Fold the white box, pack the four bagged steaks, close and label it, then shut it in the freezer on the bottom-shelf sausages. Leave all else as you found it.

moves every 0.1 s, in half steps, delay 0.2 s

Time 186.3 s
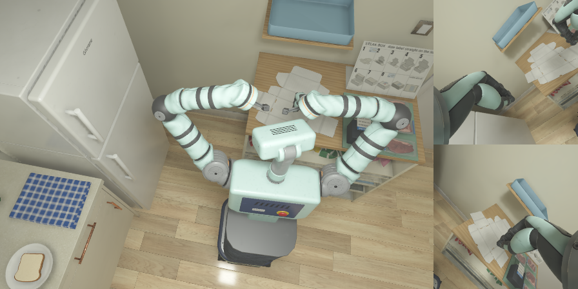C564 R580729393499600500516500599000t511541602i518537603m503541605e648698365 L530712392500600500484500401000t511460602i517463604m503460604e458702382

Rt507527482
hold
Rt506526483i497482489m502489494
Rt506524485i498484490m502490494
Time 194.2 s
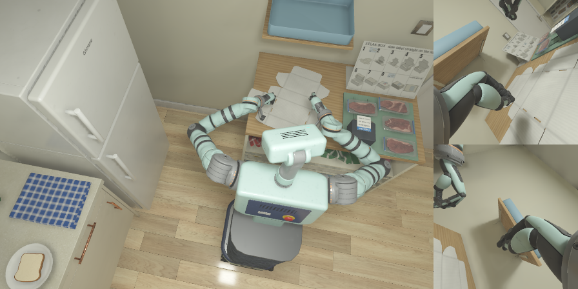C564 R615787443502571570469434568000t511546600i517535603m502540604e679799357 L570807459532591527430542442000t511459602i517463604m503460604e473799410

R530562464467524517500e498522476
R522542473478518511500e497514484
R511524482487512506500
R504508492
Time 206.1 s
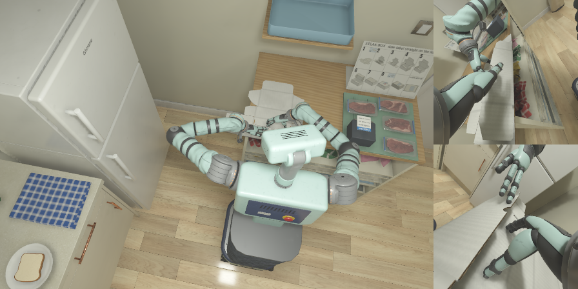C564 R582841442498600501402498522081t513490603i518589604m504591605e653801384 L544835424501600500405501469024t547413562i522382585m504369584e451788400

Lm495502502
Rm502496501 Lm495500498
Lm496502501
Lm497498496
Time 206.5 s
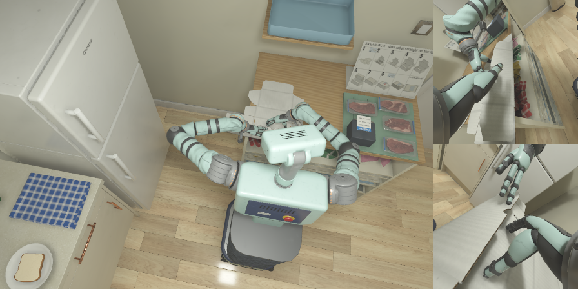C564 R582841442498600501402498522081t513490603i518589604m504591605e653801384 L545834424500600500405501469023t547413562i522382585m502371586e451788400

Rm501495501 Lm498498496
Rt501501500 Lm498498495
L497496497498500501500i500501500m499502499
L491490487498506501500i501498497m499502499
Rt500502500m502495502 L484482475500512500500m499501498
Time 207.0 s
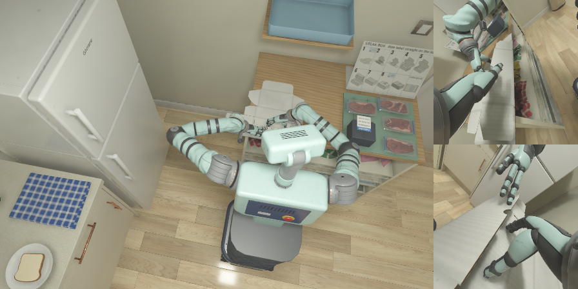C564 R581841442498600501402498522081t513490603i518589604m503590605e653801384 L544834424500600500405500469024t547413562i522382584m502371585e451787400

Rt500502500 L467482465500518500500m499499496
Rt500503500 L448490460498520501500i500497496m499498496
L428500464498518501500m500499498
Rt500503500 L409510470498516501500
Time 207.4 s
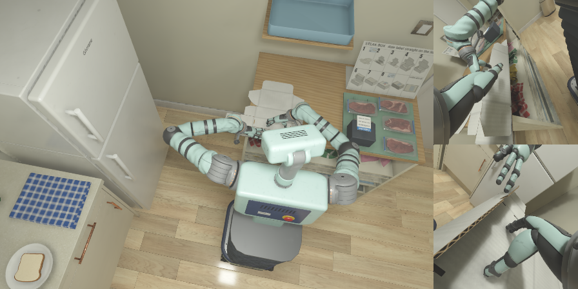C564 R581841442498600501402498522081t513492603i518589604m504591605e653801384 L539832418500600501402501480023t547413562i523382585m502371582e444781395

Rt500502500m501494502 L407514480498512501500m501500502
L421512491m501501504
L448508497m501501504
Rt500497501 L477502498m501502504
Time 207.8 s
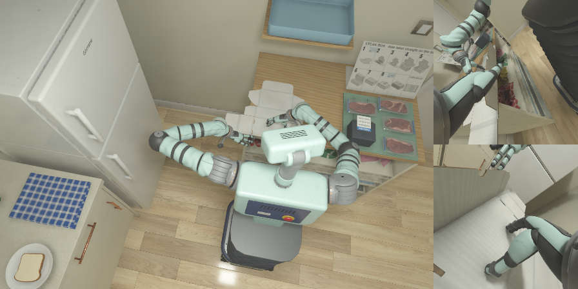C564 R581841442498600501402498522081t513494603i518589604m503590605e653801384 L520834412500600501401500490024t547413562i522382585m502370582e433767381

Rt500496501
Rt500496500m502495502 Lm500500501
Rt500497499 L502498499500500500500
R502508496
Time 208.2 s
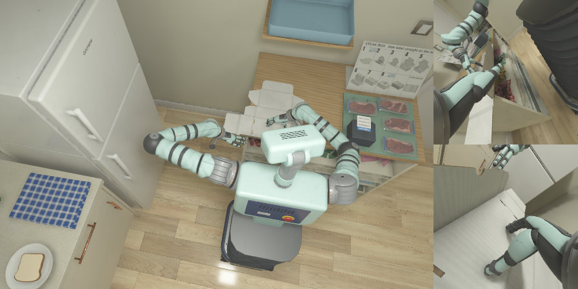C564 R581841442498600501402498522081t513491604i518589604m503590605e653801384 L515835412500600500401500490023t547413562i522382585m503372586e432765379

Rt499499500
L490504503
Rt500501500 L471516509500504500500
L467524520500506500500i500501500
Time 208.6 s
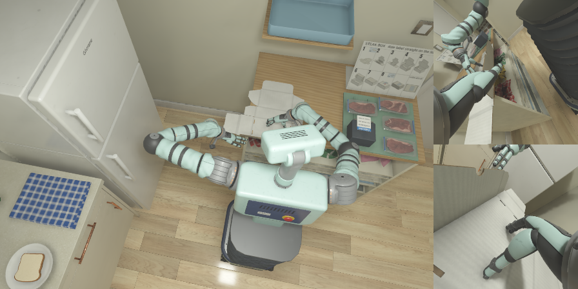C564 R581841442498600501402498522081t513489603i518589604m503590605e653801384 L515835412500600500401500490024t547413562i522382585m503371586e432765379

Rm502495501 L482524531500504500500i500498497
L502512546500504500500
L516494560500506500500
L530484569501512502500
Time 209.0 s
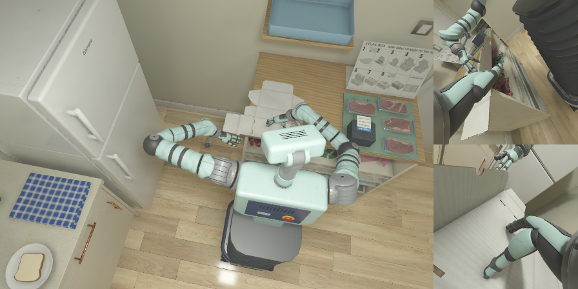C564 R581841442498600501402498522081t513489603i518589604m503589605e653801384 L509840418500600500400500493023t547413562i522383586m503371586e433769380

L541484570501522502500
L546486561500528500500m499500500
L550488547501532502500
L548488532503532500500m498500499
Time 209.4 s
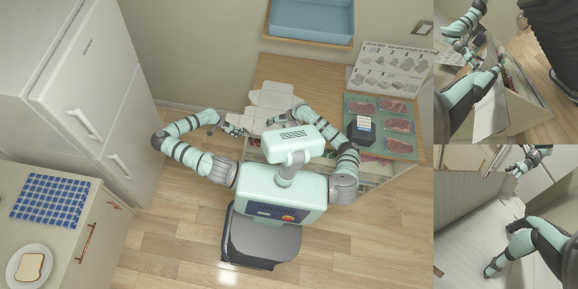C564 R581841442498600501402498522081t513489603i518589604m504589605e653801384 L516838433500600499400500507023t547413562i522382585m505372587e441778393

L548490520502532499500m498500499
Rm501496502 L547494510500534500500m498499498
L547498502501534502500m498497496
L543502498501532502500m499496496
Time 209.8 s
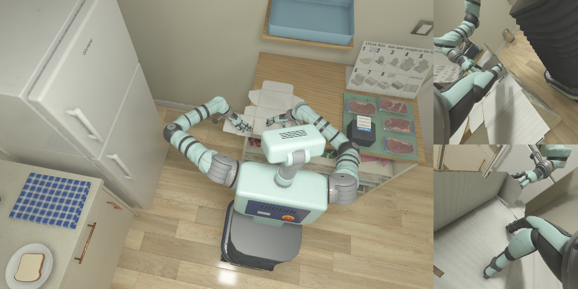C564 R581841442498600501402498522081t513489603i518589604m504589605e653801384 L526837440501600499405501532022t547413562i522382585m504374588e453783404

L540504495500532500500m499496496
L535506492502532499500
L528508490503532500500m500499499
L519508489501524502500i501497496m501501501
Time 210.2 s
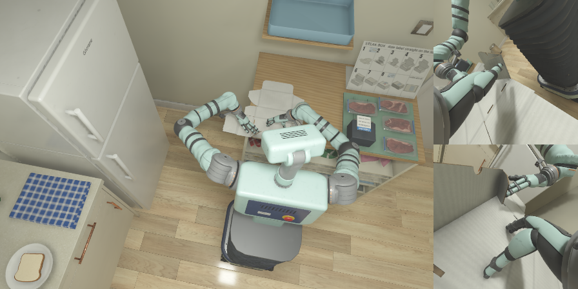C564 R581841442498600501402498522081t513490603i518589604m504590605e653801384 L535838440500600499417501556024t547413562i522382585m502370584e463786411

L510504494500512500500
L497496500500500500500i501497495m501501502
L485490504501490502500i501497495
L475486511500480500500i501497495
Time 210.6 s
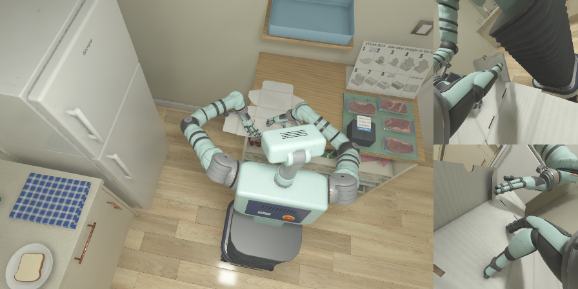C564 R581841442498600501402498522081t513490603i518589604m504590605e653801384 L539839439500600500426501567024t547413562i522382584m503371585e466787412

L463480515500472500500i501500499m501502502
L451482513500468500500m501503503
L440488504500466500500m501500500
L440496494500470500500i500498497
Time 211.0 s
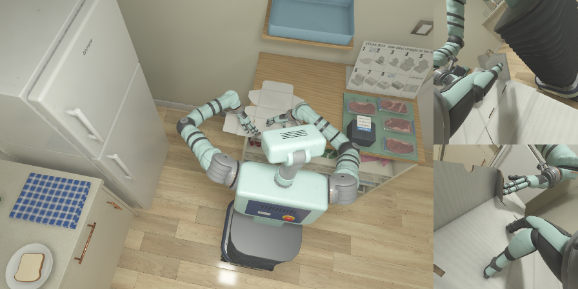C564 R581841442498600501402498522081t513490603i518589604m503590605e653801384 L532836441500600500415500553024t547413562i523381584m504372587e458784408

L447498490500476500500i500497496m500499498
Rm501495501 L465498493500484500500
L486498496
hold
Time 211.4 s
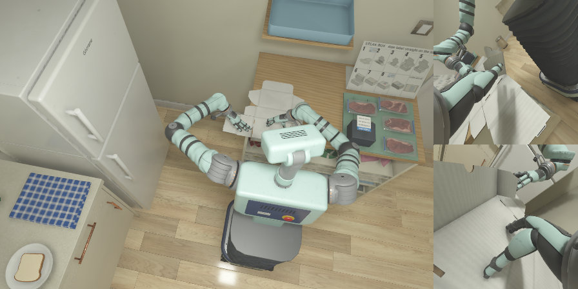C564 R581841442498600501402498522081t513490603i518589604m503590605e653801384 L520835440500600500406500534023t547413562i522382585m504372586e448781400

hold
hold
L502498499
L496500511499496498500
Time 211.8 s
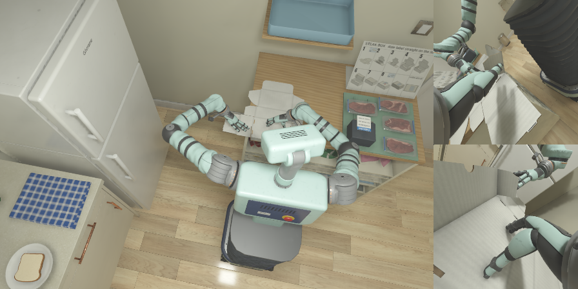C564 R581841442498600501402498522081t513490603i518589604m503590605e653801384 L519835440500600500406500533023t547413562i522382585m504372586e447781399

Rm501495502 L489504533499492496500i500501500
L483508557498488491500i500498497
Rm502495502 L477512575498486488500
L475514584497484487500
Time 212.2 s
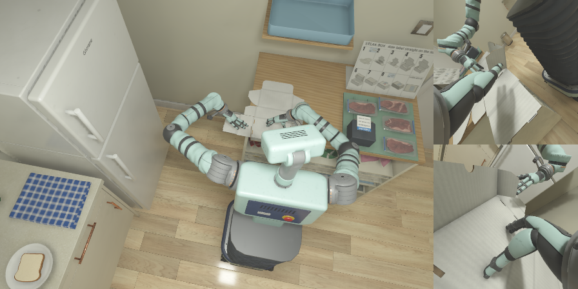C564 R581841442498600501402498522081t513490603i518589604m503590605e653801384 L516837447504600499404505528023t547413562i522383586m504372585e449783401

L474514587497482487500
L477522585498484488500
L486536573501488492500
L501552557502492496500
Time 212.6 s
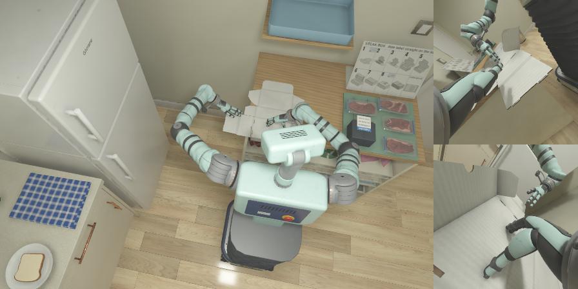C564 R581841442498600501402498522081t513490603i518589604m504590605e653801384 L511841466515599496403516516023t547413562i522382585m504372585e459788407

L518568540
L535556520
L552522500
L553482492t499500500
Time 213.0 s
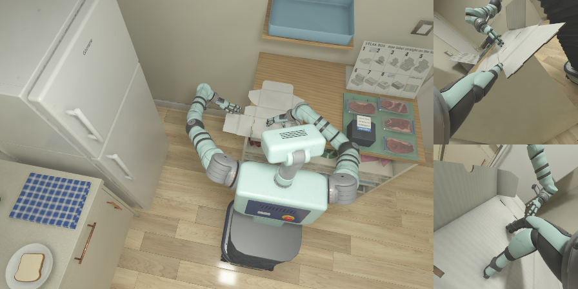C564 R581841442498600501402498522081t513490603i518589604m504590605e653801384 L514854475518598497403518513023t547413562i522382585m504372585e475794414

L540450492503498503500t499500501
Rm501495502 L536434490501498504500t500500501
L546432487502500506500
Rm501496502 L558446485502502509500i500501500
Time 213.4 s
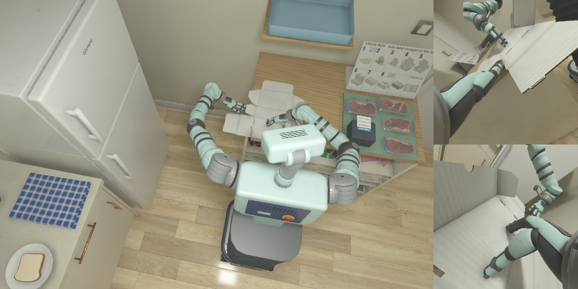C564 R581841442498600501402498522081t513490603i518589604m504589605e653801384 L523846474515599498402515512023t546413562i522382585m504372586e472792413

L567464483501500510500i500498497
L570486483500500513500m500497498
L561510485502500514500t501500500
L543516489502500512500m500498498
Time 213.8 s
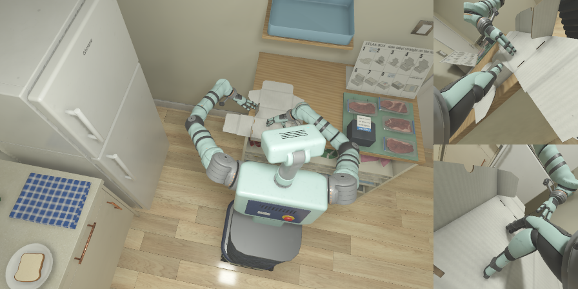C564 R581841442498600501402498522081t513490603i518589604m503590605e653801384 L537838471506600499401506512023t547413563i522383585m504372587e474788416

L523510493501502507500m499500500
L502498496501500502500t499499500m500502502
L483486499502496499500m500498498
L464478501499492496500
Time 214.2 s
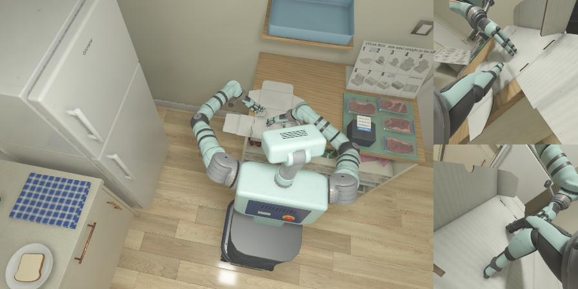C564 R581841442498600501402498522081t513490603i518589604m504590606e653801384 L543841470501600500401501512023t547413563i522382585m503372587e477788417

L444476503499486493500t498499500m500497496
L436484502499482493500t501500500m500498497
Rm501495501 L440498501499484493500m500500499
L457504499499488496500m501500500
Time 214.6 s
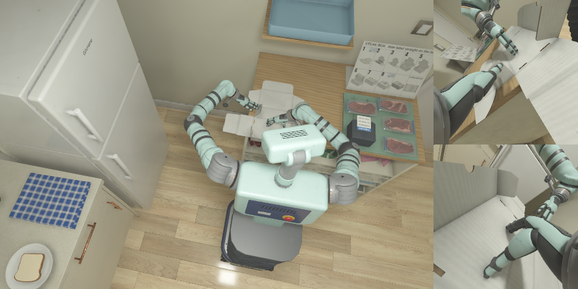C564 R581841442498600501402498522081t513490603i518589604m503590606e653801384 L532837470505600500400505502023t546412563i522382585m503371586e467787413

L479502500m501500500
Lm500500499
Lt499500500
Lm500500499
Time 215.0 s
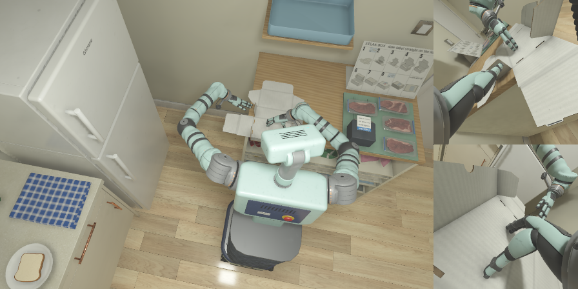C564 R581841442498600501402498522081t513490603i518589604m503590605e653801384 L526838470507600500400507497023t547413563i522382585m504373589e463787410

L500498497m500500499
L481500493500504500500i500501500m500496495
L453500485500508500500i500498497m500496495
L427502476500512500500
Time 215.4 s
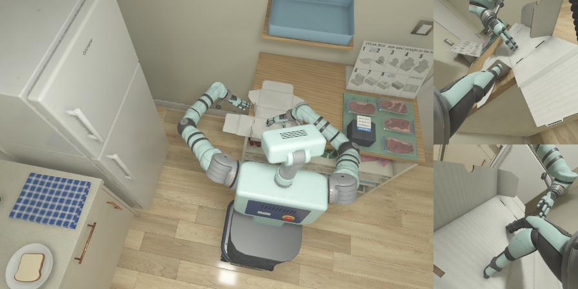C564 R581841442498600501402498522081t513490603i518589604m503590605e653801384 L524838470507600500400507498021t546413563i522382585m504376591e462787410

Rt499500500 L409504470499516498500
L402504468499516498500m500497496
L400506469499516498500
L403508469499518498500e470488473
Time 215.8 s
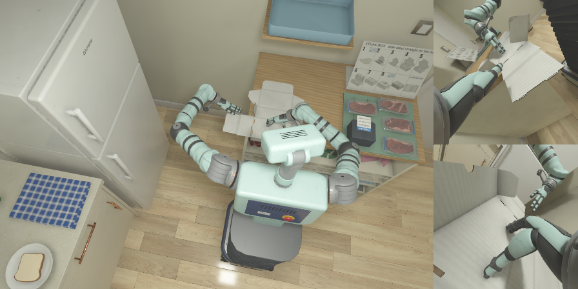C564 R581841442498600501402498522081t513489603i518589604m503590605e653801384 L506839464508600499401508509022t546413563i522382585m504374590e453786402

L409512470500516500500
Rt500500501 L430536473500512500500
L457568477
L505564478498502501500
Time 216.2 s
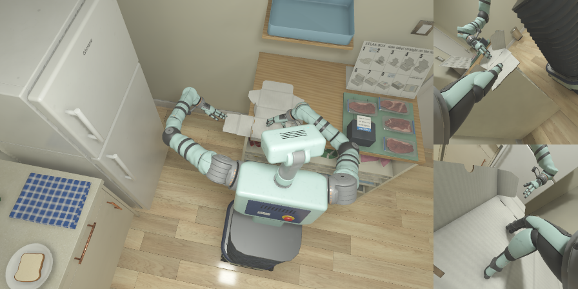C564 R581841442498600501402498522081t512490603i518589604m503590605e653801384 L486844457509600499403509520022t546413563i522382585m504374589e447786396

Rm501496502 L550536479
Rt501500500 L563494481
Rm501496502 L554456483
L549432487500500503500i500501500
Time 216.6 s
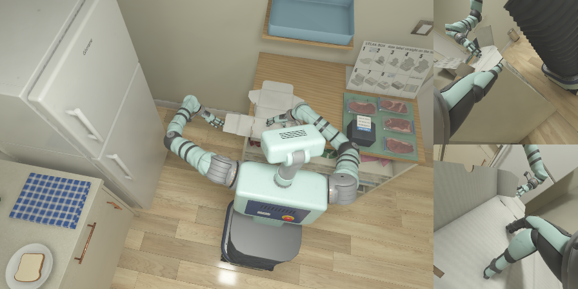C564 R581841442498600501402498522081t513489603i518589604m503590605e653801384 L493852453509600498403509521022t546413563i522382584m504374589e447791395

L551422489501500504500i501498497m500497496
L561428485501500507500m500497495e497460515
L571438482501500510500m500496495
L579454482501500507500m500496494
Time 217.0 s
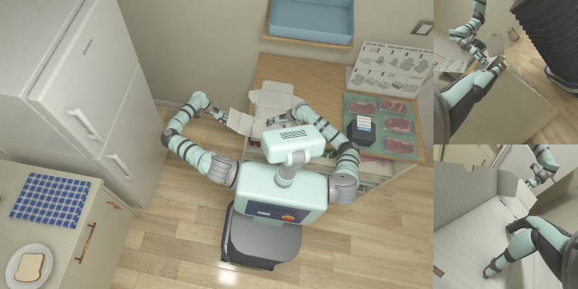C564 R581841442498600501402498522081t513489603i518589604m503589605e653801384 L504837450504600499402504521022t546413563i522383585m504374589e445783396

L585468480501500504500m500496493
L577482479m500495493
L562492484m500495492
L536496490m500496492
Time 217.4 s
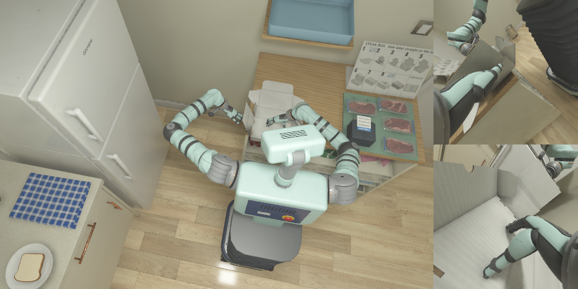C564 R581841442498600501402498522081t513489603i518589604m503589605e653801384 L522830447499600500402499521023t546413563i522382585m504373589e450781402

hold
L486500502m500497493
Rt499501500 L462504508m500498495
L436504515m500499496
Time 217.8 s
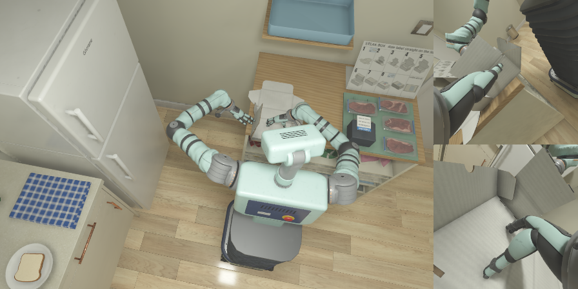C564 R581841442498600501402498522081t513489603i518589604m503590605e653801384 L525830446500600500402500521024t546413563i522382585m504371583e451781403

L412500520
L403484522i500501500m500499499
L405466521i500498497m500500504
L418446517m500501505
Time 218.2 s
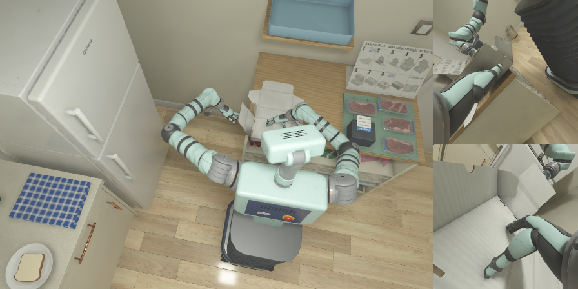C564 R581841442498600501402498522081t512490603i518589604m503590605e653801384 L507830450500600500402500521024t546413563i522382585m504370580e445778397

Rm501496501 L435432516
Rt501500500 L459428511m500502504
L484432503m500501502
L497456500
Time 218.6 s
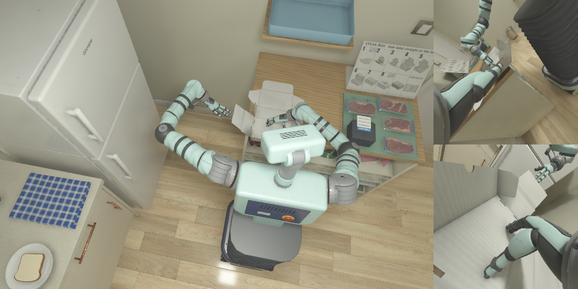C564 R581841442498600501402498522081t512490603i518589604m503590605e653801384 L492817453500600500402500521024t546413563i522382585m504371584e441770394

L500482500
hold
Rm501496502
hold
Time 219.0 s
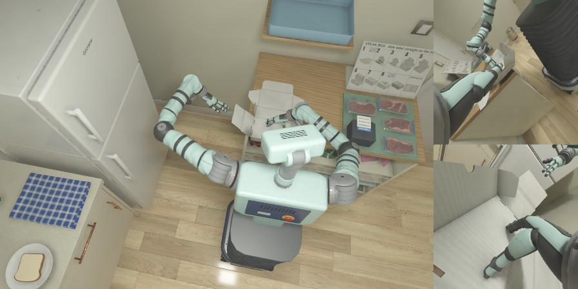C564 R581841442498600501402498522081t513490603i518589604m503590605e653801384 L491811453500600500402500521023t546413563i522382585m504371586e441767394

hold
L503498497
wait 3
Lt507504502i499500500m500501501
Lt519522513i498509508m500508507
Lt516547529i497516513m500519514
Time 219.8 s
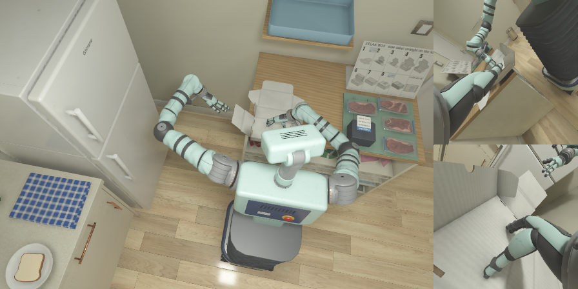C564 R581841442498600501402498522081t513490603i518589604m503590605e653801384 L491811453500600500402500521024t546413563i522382584m504371586e441767394

Lt492569538i497523516m500528516
Lt454579531m500529513
Lt450560516i498513506m500518506
Lt466533503m500512503
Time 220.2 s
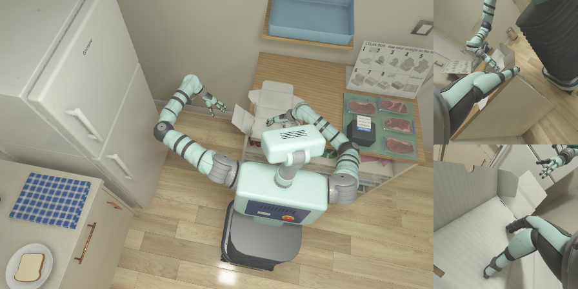C564 R581841442498600501402498522081t513490603i518589604m503590605e653801384 L491811453500600500402500521053t559463595i519402600m504393601e441767394

Lt485514498
L504496499t494501499i500505501m500506500
L524494503t496493500i500511501m500509500
R502508496500500494500 L546492508t498488501i500515501m500512500
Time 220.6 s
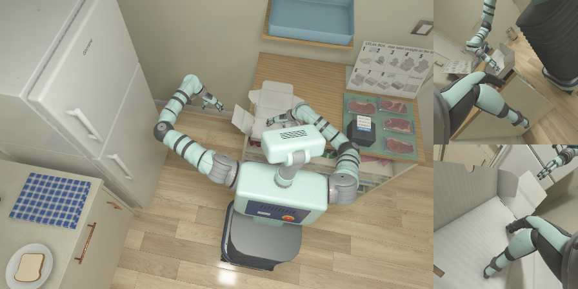C564 R581841442498600501402498522081t513490603i518589604m503590605e653801384 L491811453500600500402500521081t516508604i517411604m504409605e441767395

R502508496503500495500 L570488514i500514500m500513500
R502508496503498495500 L588486517t500492499i500513500m500512500e543506548
R502508496503498495500m501497501 L596486518t499496498i500512500m500512500
R503508495505500493500 L599486518t499494499i500505500m500512500
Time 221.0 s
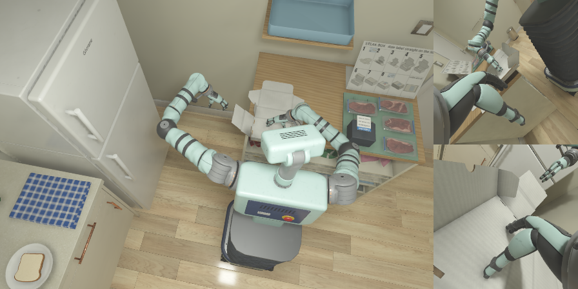C564 R581841442499600504402498522081t513490603i518589604m504589605e654801384 L503810456500600500402500521059t513497606i517427605m504423605e448769402

R503508495505500493500t499500500 L601486520t500490500i500504500m500505500
R502506496505500493500m501497501 L599486518t500495500i500502500m500505500
R502506496505500493500 L599494515500500497500t500496500
R503506497506500495500 L597506512500500494500t500497500
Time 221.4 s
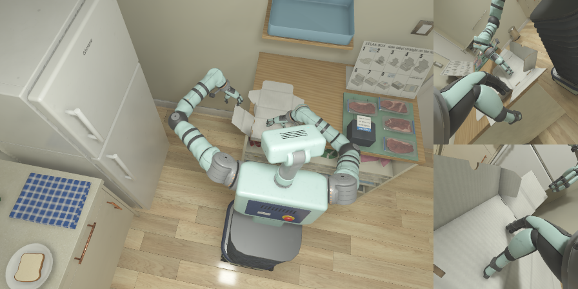C564 R581841442500600509402498522081t513490603i518589604m503590605e654802383 L525807461500600499402500521042t513489605i517435605m504434605e461771413

R503506497506500495500m501497502 L593514510500500494500t500494500i500504500
R502506496505500493500 L589520509500500494500t500499500i501500500
R502506496503500495500t500499499 L562542505501500492500t500497500i500502500m500502500
R502506499505500496500 L529570504499500490500t500501500i500498500m499501500
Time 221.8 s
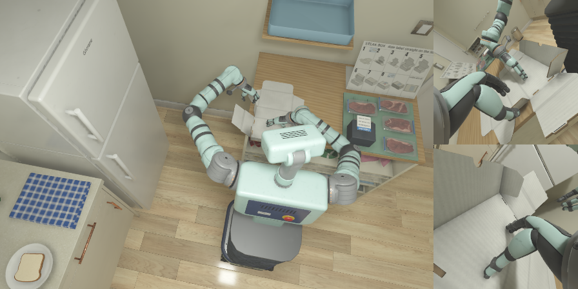C564 R581841442501599514402498522081t512490603i518589604m504590605e655803382 L546809464502600498402503521035t513485605i517438605m504436605e476775421

Rt500499500 L507576502501498492500
R500506497t500500501 L499566498
Rm500496501 L499554498502500499500
R502506499t501501501 L500542500
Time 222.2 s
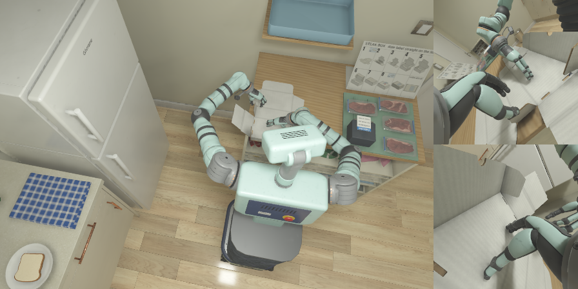C564 R581841442502598518402498522081t512489602i518589604m504590606e656803381 L553824465508600498403508521035t513485605i518437605m503437605e479785419

L499522498
L500506497t500499500
Rt501502501m500496501
hold
